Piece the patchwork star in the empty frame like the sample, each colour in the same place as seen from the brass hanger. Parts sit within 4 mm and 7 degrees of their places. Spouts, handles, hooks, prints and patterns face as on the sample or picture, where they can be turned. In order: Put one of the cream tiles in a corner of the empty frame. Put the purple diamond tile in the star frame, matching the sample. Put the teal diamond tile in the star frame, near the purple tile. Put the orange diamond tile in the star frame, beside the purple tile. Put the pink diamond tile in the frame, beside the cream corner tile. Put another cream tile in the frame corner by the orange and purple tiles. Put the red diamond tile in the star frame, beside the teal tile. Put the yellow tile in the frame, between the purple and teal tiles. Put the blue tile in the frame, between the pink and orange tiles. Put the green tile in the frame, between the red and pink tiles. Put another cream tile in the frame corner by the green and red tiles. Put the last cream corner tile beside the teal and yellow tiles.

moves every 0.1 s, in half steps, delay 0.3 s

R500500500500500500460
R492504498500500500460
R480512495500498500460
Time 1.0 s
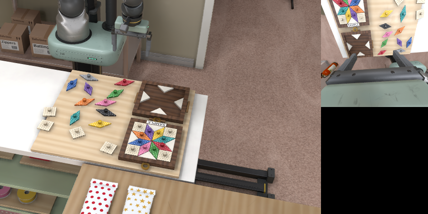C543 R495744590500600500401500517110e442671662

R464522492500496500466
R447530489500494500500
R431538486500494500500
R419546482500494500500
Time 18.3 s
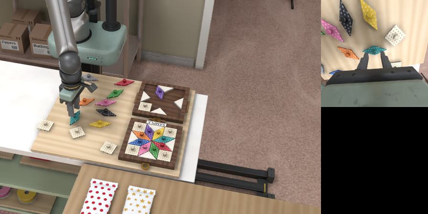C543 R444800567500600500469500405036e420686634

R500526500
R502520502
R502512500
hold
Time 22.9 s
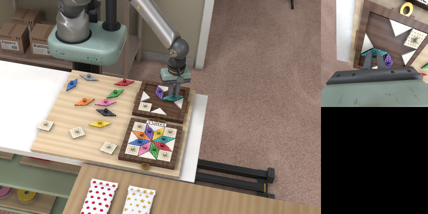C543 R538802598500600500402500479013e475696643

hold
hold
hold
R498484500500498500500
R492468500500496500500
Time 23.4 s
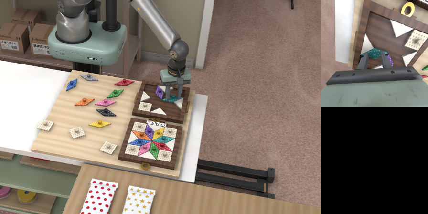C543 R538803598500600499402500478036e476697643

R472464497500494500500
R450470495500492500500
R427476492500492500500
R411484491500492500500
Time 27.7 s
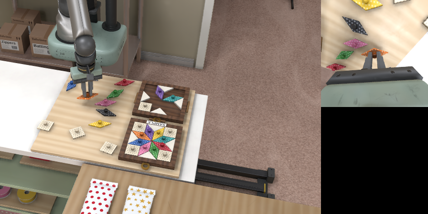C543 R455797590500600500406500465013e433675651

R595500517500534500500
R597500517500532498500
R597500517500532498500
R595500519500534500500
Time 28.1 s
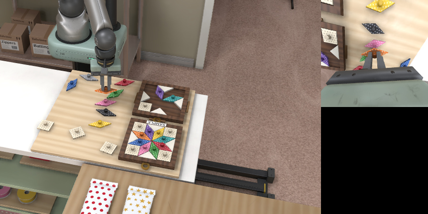C543 R474792594499600500401499490013e441674654

R595502519500534500500
R593504517500534498500
R583508516500534498500
R569514512500534500500
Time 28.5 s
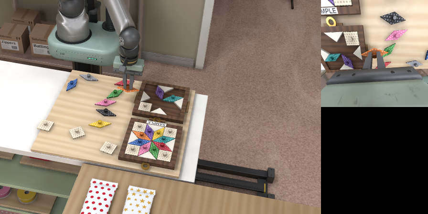C543 R496792598499600500401499516013e451677653

R546522508500532500500
R528526505500528498500
R512524503500518498500
R504522500
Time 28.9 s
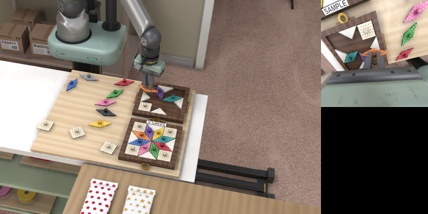C543 R514794601500600500409500541013e462682652

R500514500
R500504500500500500500
hold
hold
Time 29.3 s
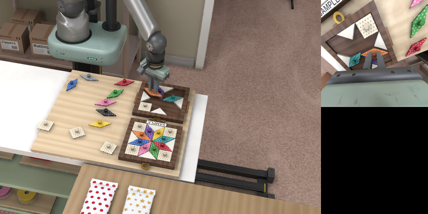C543 R518799602500600500415500553013e467685651

R500506500
R500514500
R500516498
R500512500500500500523
R500506500
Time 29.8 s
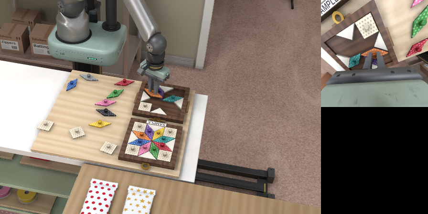C543 R518800602500600500416500554013e467685651

hold
hold
hold
hold
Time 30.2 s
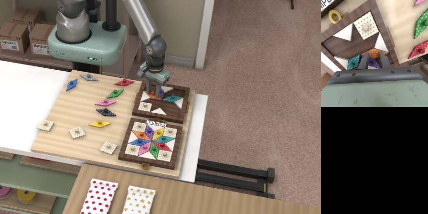C543 R518803602500600500416500554036e468686650

R498484500500492500500
R492468498500482500500
R474464493500474500500
R455472488500470500500
R435478483500468500500
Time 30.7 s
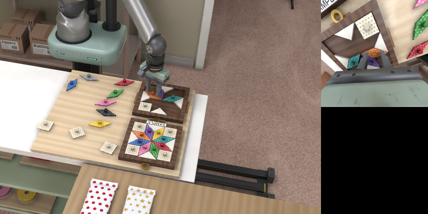C543 R518801602500600500413500550036e467686650

R421484480500466500500
R411492477500466500500
R409500475500468500500
R407506475500468502500
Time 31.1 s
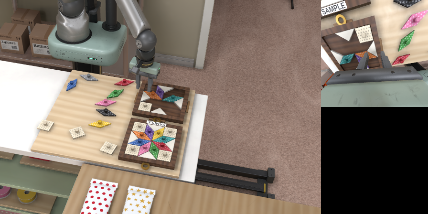C543 R506795599500600500404500528036e459681651

R407510477500466502500
R417516480500466500500
R433518484500468500500
R453520486500472500500
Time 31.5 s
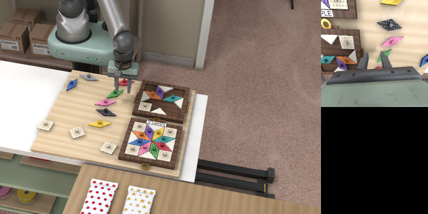C543 R485795593500600500400500502036e448678650

R472520491500476500500
R488512497500486500500
hold
R500500500
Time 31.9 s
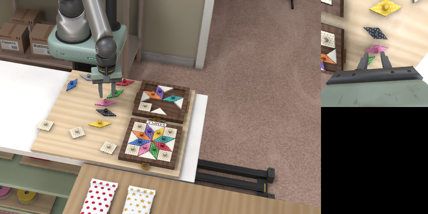C543 R472799590500600500402501479036e441678647

hold
R500502500
R500514500
R500524500
R500526500
R500520500
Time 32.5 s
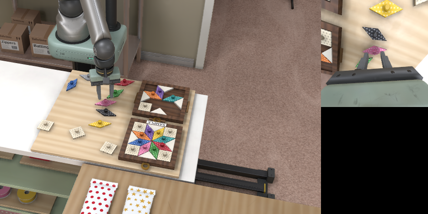C543 R471800590500600500403500475036e440678646

R500512500
hold
hold
R500498500498500500464
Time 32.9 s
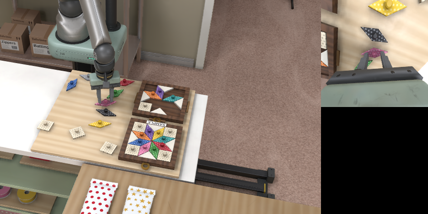C543 R471805590500600500403500475036e441680643

hold
hold
hold
hold
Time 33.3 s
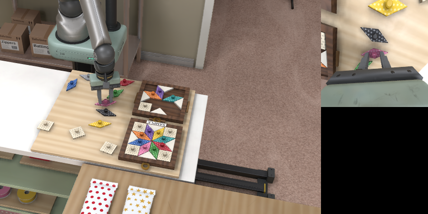C543 R471806590500600499403500475016e441680643

hold
R502482500500494502500
R506464500500488500500
R522456499500480500500
R542456496500474500500
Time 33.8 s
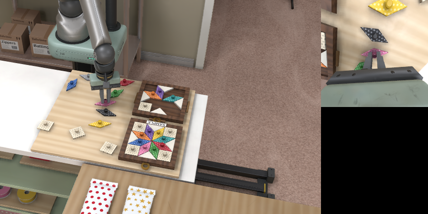C543 R471805590500600500403500475013e441680643

R568460496500470500500
R584466496500470500500
R596482493502470500500
R604496493500470500500
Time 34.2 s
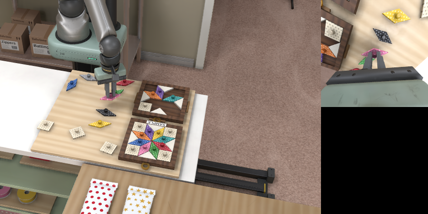C543 R478796589500600499409500459013e440678647

R606502492500470500500
R604502495500470498500
R590508493500470498500
R574516496500472498500
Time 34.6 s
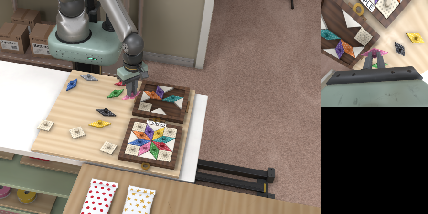C543 R500792588500600500421500438013e448682644

R552522497498472498500
R530526496498474500500
R514526499500484500500
R506522500500494500500
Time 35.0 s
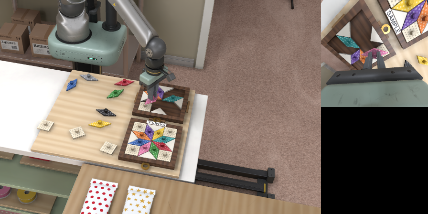C543 R519795587501600500437501422013e457690637

R502512500
R500504500
hold
hold
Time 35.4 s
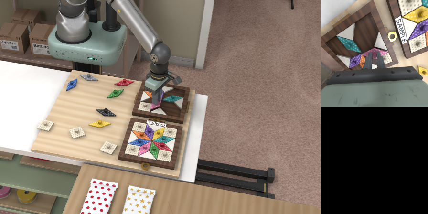C543 R521800586500600500446500416013e460694634

R500506500
R500512500500498498500
R500514500
R498512500500500500523
R500508500
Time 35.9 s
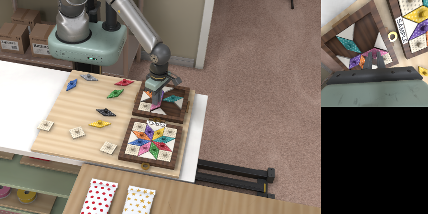C543 R521801586500600500445500416013e461694634

hold
hold
hold
hold
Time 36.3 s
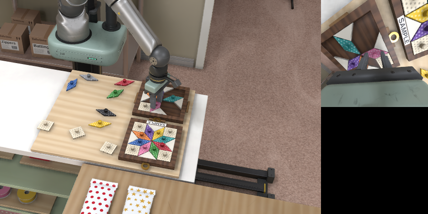C543 R521803586501600500446500416036e461695633

R498484500500498500500
R492468498500496500500
R474464491500494500500
R453470484500494500500
R433478480502494500500
R419484474502492500500
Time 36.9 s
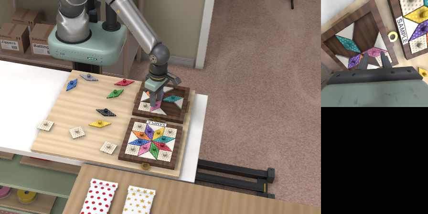C543 R521800586501600499447500415036e460694634

R408492471500492500500
R404498471500494502500
R404500471500494502500
R404500469500492500500
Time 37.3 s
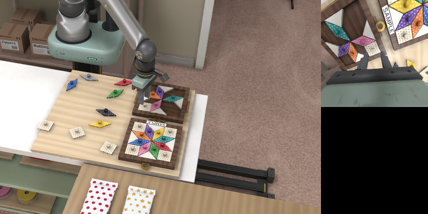C543 R507794582501600500452501412036e450689635

R402500469500492500500
R402500469500492500500
R402500471500492502500
R402500471500494502500
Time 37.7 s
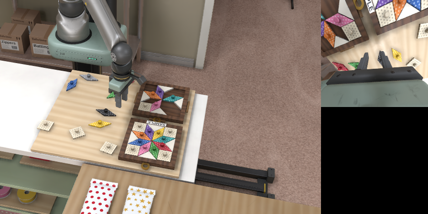C543 R485794575501600500457500410036e439686635

R404500469500494500500
R402500469500494500500
R402502469500492500500
R404502471500492500500
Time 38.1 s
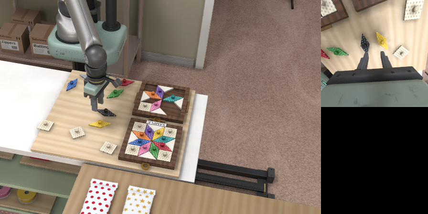C543 R463794568500600500462500407036e428685635

R402506469500494502500
R404510469500494502500
R417516474500492500500
R431518480500492500500
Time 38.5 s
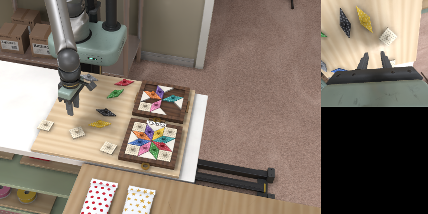C543 R442794561501600500468501405036e418686633

R451520485498494500500
R471520489498496500500
R488512497500498502500
hold
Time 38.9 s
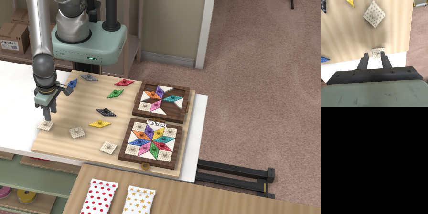C543 R423797556501600501473501404036e409690630

hold
hold
R500512498
R500526498500498498500
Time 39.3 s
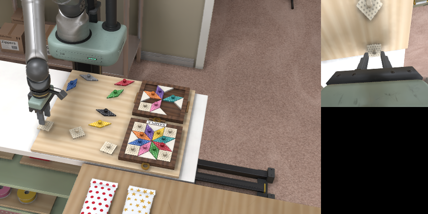C543 R419800554500600500475500403036e408692629

R500528500
R500520502
R500510500
hold
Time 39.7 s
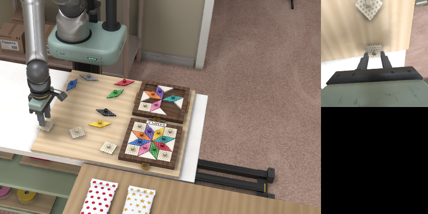C543 R419803554500600500476500403036e407693628

hold
R500500500498500500464
hold
hold
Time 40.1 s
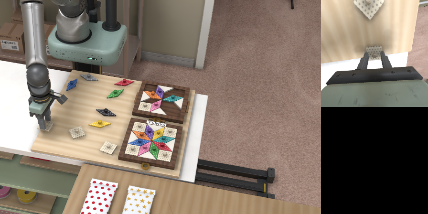C543 R419806554501600500476500403036e407694627

hold
hold
hold
R502482502500506500500
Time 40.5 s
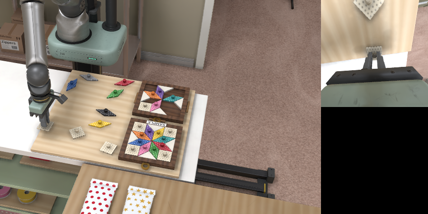C543 R419806554501600499476500403013e407694627

R506462504500512500500
R521454513500522500500
R537458522502530500500
R558460535502532500500
R574466544500534500500
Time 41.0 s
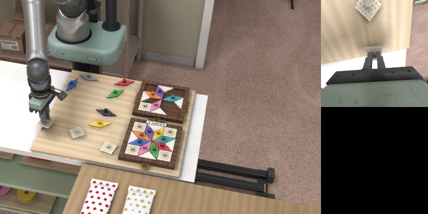C543 R420800555501600499469499405013e408692629

R587480551500534500500
R591494555500534500500
R593500555500534500500
R593500555502534500500
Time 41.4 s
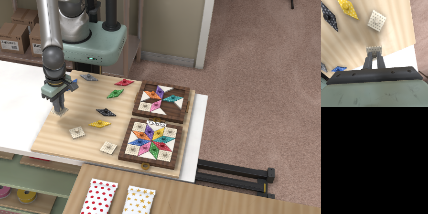C543 R434792563500600499446499416013e416684636

R593500555502532500500
R593500557500532500500
R593500557500534500500
R593500555500534498500
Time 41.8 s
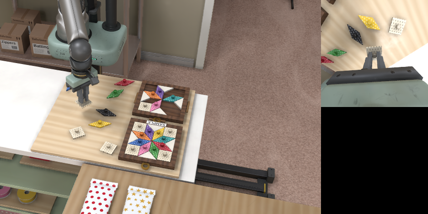C543 R455792576500600500426500433013e427679642

R593500553500534498500
R593500555500534500500
R593502557502534500500
R593500557502534500500
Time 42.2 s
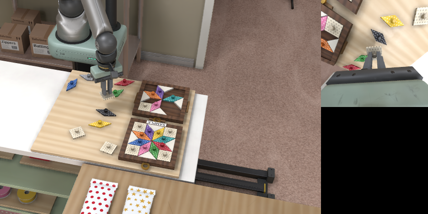C543 R476792588500600499411500454013e437677648

R593500555500534500500
R591502553500534500500
R579508548500534498500
R564514539500534498500
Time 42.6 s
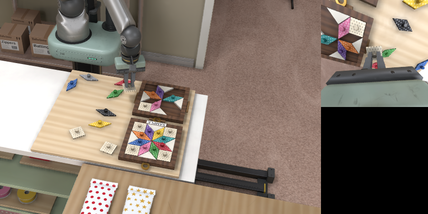C543 R496792601499600500402499479013e447677652

R546522528500532500500
R529526516500528500500
R512526507500518498500
R504522502500508500500
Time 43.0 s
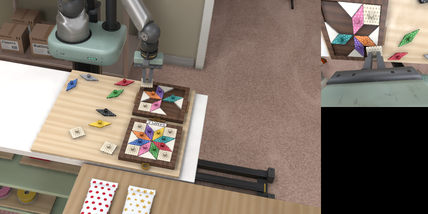C543 R513795611500600500400500505013e457678655

R502512500
hold
R498500500
hold
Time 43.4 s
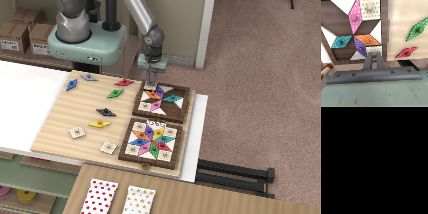C543 R516800612499600500401499517013e462681654

hold
R500506500
R500514500
R500516500
R500512500498500498523
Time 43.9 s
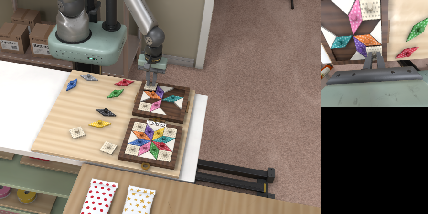C543 R516800613499600500401499517013e462681654

R500506500
R500502500500500500500
hold
hold
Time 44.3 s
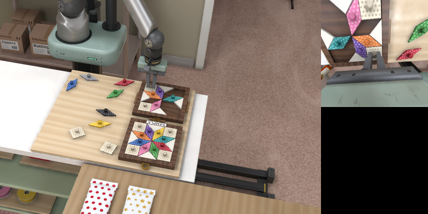C543 R516803613500600499401500516013e463682653

hold
R498482500500494500500
R492468502500486500500
R473466511500478500500
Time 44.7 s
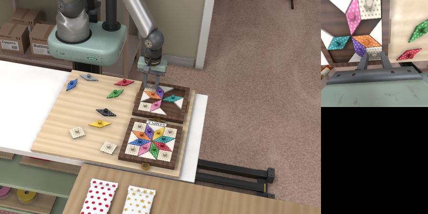C543 R516803613500600499401500516036e463682653

R453472519500474500500
R431482524502472500500
R417494528502472500500
R417508530500472500500
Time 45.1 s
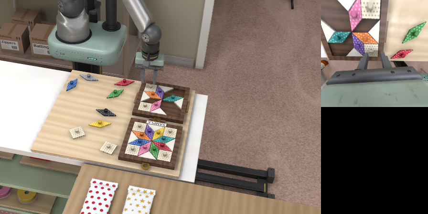C543 R511797614500600499400500504036e459679655

R429516528500472500500
R449520517502476500500
R468520510502482502500
R486512505500490502500
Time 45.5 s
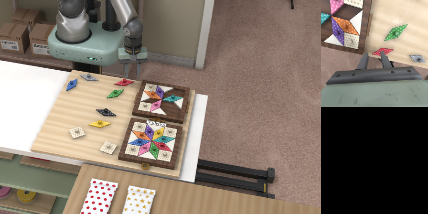C543 R494797620501600499402500482036e448673661

R496504502500496500500
hold
hold
R502512500
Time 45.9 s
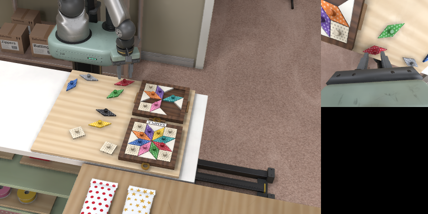C543 R488800622500600500404500471036e445672661

R500526498
R500528498
R500520500500498500500
R500510500
